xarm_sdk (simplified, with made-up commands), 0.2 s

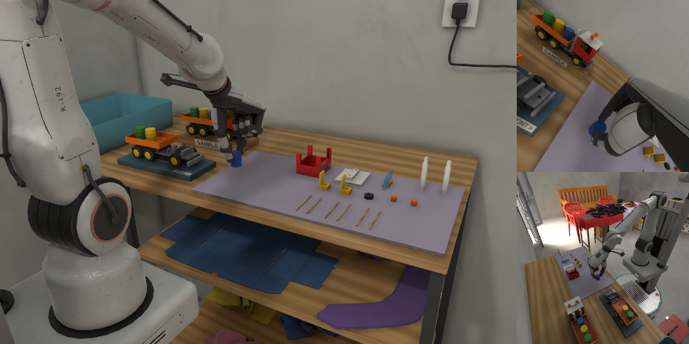R 545 64 86, 2 -1 -100, 100 4 2, 13, tips 21 42 177, 22 88 178, 9 64 89, -14 60 80, -31 59 72. Base. Camera -258 -545 465, 76 51 -40, 55 -84 -3
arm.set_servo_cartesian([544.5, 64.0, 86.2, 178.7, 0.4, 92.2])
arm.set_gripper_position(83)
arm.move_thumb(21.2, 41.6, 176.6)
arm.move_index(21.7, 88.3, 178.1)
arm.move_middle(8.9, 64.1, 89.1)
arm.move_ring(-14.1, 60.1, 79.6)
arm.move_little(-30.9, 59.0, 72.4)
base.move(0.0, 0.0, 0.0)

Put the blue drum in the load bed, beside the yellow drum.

arm.set_servo_cartesian([542.5, 116.2, 102.8, 179.1, -0.4, 92.1])
arm.set_gripper_position(0)
arm.move_thumb(23.2, 52.6, 173.6)
arm.move_index(22.9, 78.9, 175.4)
arm.move_middle(9.2, 63.6, 89.4)
arm.move_ring(-14.7, 60.8, 78.9)
arm.move_little(-30.2, 58.8, 72.9)
base.move(0.0, -0.2, 0.0)
